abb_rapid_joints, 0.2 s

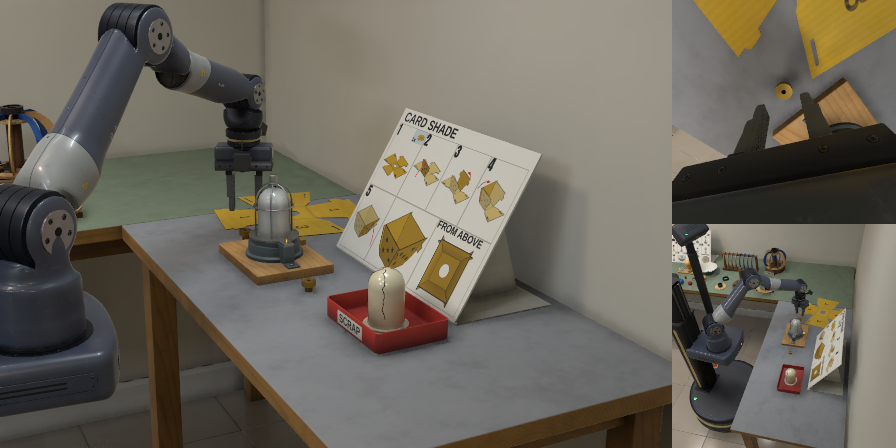R joints -41 52 57 0 71 -28, 497 374 74, 0 -1 -100, 93 -37 0, 40. Torso joints 395. Camera -25 -1437 632, 35 89 -30, 93 -37 0
MoveAbsJ [-40.5,52.0,57.4,-0.1,71.0,-27.7], vmax, fine, tool0;
g_MoveTo 39.9;
Set_torso [395.0];

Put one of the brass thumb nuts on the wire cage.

MoveAbsJ [-40.6,53.6,58.4,0.0,68.2,-28.0], vmax, fine, tool0;
